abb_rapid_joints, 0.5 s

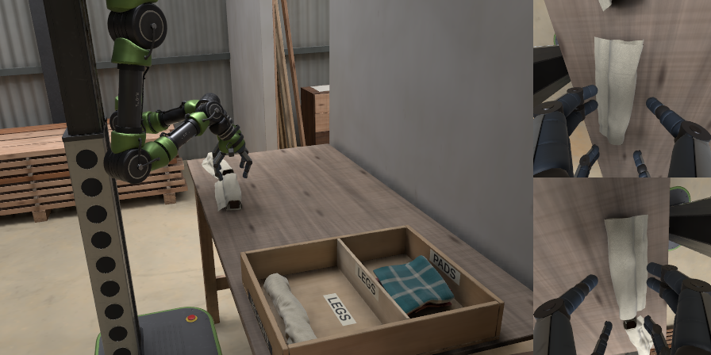R joints -37 -20 129 -23 -78 -134, 338 -61 103, -2 10 -99, -99 13 4, 68, tips 0 -43 146, 12 42 146, -12 42 147. L joints -30 -20 127 -10 -70 -155, 354 66 95, -5 -10 -99, 99 -12 -4, 67, tips 0 43 145, 12 -42 147, -12 -41 147. Torso joints 727. Base. Camera 67 -1649 685, 22 91 -35, 97 -25 -4
T_ROB_R: MoveAbsJ [-37.2,-20.3,128.9,-22.9,-77.6,-134.5], vmax, fine, tool0;
T_ROB_R: g_MoveTo 67.6;
T_ROB_R: Set_thumb [0.0,-43.0,145.6];
T_ROB_R: Set_index [11.5,41.6,146.3];
T_ROB_R: Set_middle [-11.5,41.8,146.5];
T_ROB_L: MoveAbsJ [-29.8,-19.7,127.1,-9.8,-70.4,-154.7], vmax, fine, tool0;
T_ROB_L: g_MoveTo 67.0;
T_ROB_L: Set_thumb [0.0,42.6,145.2];
T_ROB_L: Set_index [11.5,-41.5,146.6];
T_ROB_L: Set_middle [-11.5,-41.4,146.6];
Set_torso [727.2];
Set_base [0.0,0.0,0.0];

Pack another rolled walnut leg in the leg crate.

T_ROB_R: MoveAbsJ [-40.3,-19.7,121.2,-25.0,-71.9,-129.0], vmax, fine, tool0;
T_ROB_R: g_MoveTo 67.9;
T_ROB_R: Set_thumb [0.0,-42.8,145.6];
T_ROB_R: Set_index [11.5,41.5,146.3];
T_ROB_R: Set_middle [-11.5,42.4,146.5];
T_ROB_L: MoveAbsJ [-29.2,-20.9,121.7,-9.6,-63.8,-154.5], vmax, fine, tool0;
T_ROB_L: g_MoveTo 67.2;
T_ROB_L: Set_thumb [0.0,42.9,145.2];
T_ROB_L: Set_index [11.5,-41.9,146.6];
T_ROB_L: Set_middle [-11.5,-41.8,146.6];
Set_base [0.0,-0.3,0.0];
